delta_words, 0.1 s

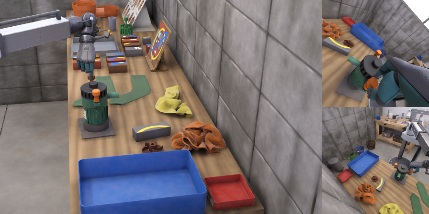R -289 777 1784, -1 100 0, 7 0 -100, 11, tips 16 25 121, 15 69 123, 7 33 70, -8 29 65, -17 31 56. Base. Camera 990, 1 46 89, 100 -1 0

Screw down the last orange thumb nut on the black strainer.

R left 1 ccw 19 open 3t500497500i500502500m500500501r500500500l500500501 B500500500
